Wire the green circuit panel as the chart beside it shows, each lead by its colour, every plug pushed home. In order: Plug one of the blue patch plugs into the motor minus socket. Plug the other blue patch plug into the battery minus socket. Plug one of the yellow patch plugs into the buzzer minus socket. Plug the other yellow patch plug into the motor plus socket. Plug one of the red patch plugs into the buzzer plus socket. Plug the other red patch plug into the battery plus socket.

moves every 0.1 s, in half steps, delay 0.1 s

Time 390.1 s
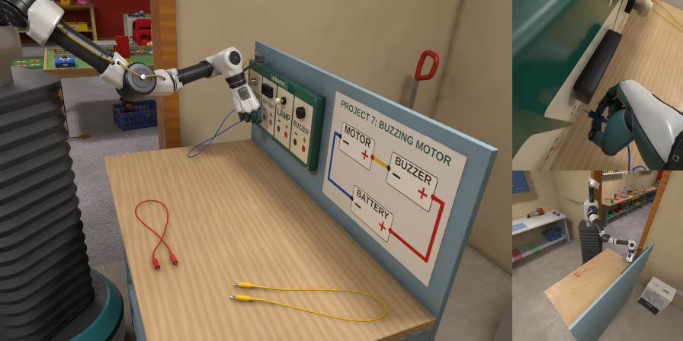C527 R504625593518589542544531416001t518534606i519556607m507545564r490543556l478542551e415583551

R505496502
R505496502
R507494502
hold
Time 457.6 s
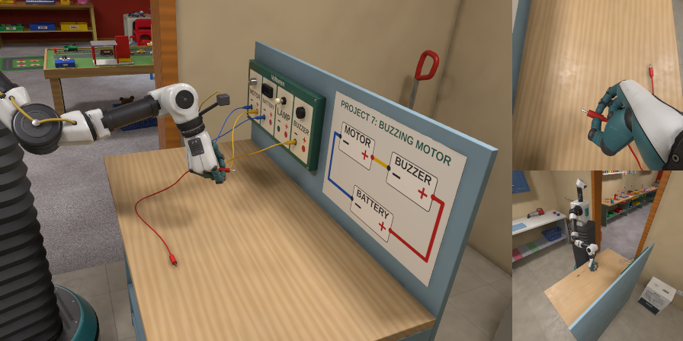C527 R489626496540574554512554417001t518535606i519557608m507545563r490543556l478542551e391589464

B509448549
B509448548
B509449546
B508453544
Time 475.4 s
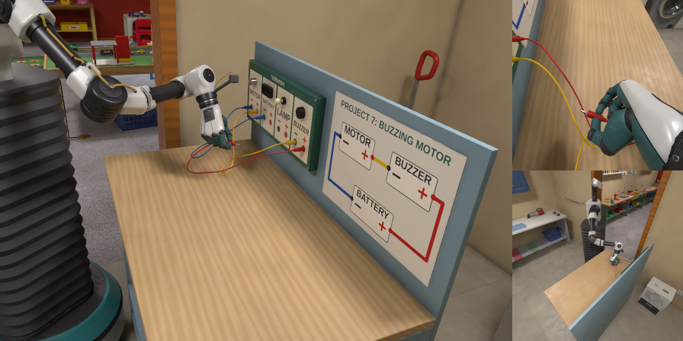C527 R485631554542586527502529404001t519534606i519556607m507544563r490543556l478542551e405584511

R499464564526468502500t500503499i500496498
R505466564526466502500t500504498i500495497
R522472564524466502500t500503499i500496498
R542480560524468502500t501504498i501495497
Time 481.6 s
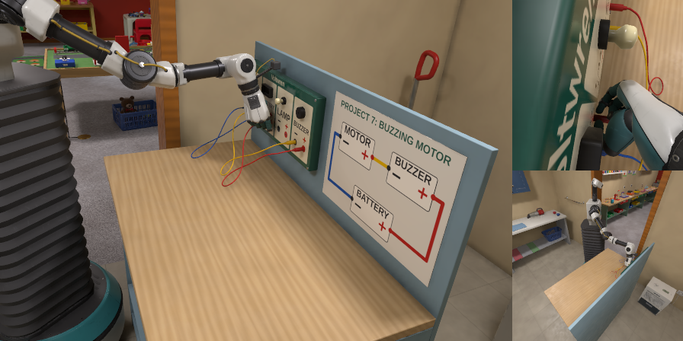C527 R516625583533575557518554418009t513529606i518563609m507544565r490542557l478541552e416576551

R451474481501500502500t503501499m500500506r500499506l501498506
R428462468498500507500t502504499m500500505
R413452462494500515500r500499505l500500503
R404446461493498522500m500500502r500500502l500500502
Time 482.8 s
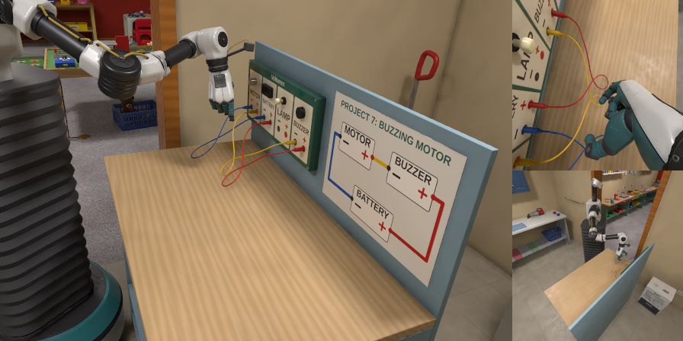C527 R485609570518584551508550414040t515509617i515585618m506543574r490540566l479539560e416569512

hold
hold
hold
hold
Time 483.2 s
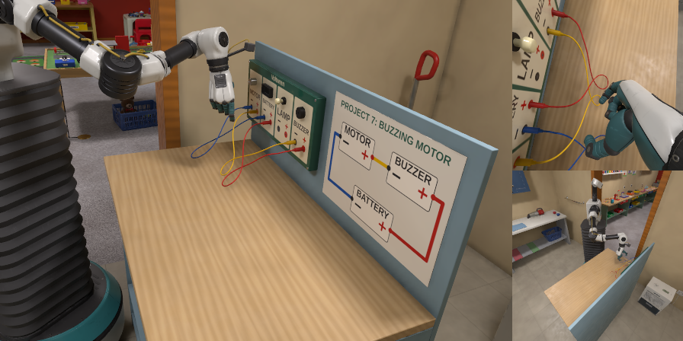C527 R485609570518584551508550414041t515508617i515586618m506543574r490540566l479539560e416569512

hold
hold
hold
hold
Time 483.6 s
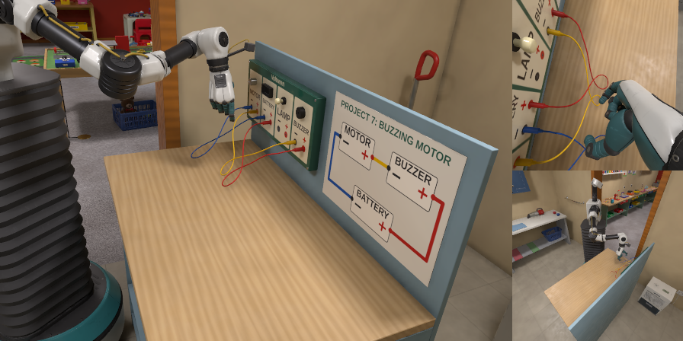C527 R485609570518584551508550414041t515508617i515586618m506543574r490540566l479539560e416569512

done
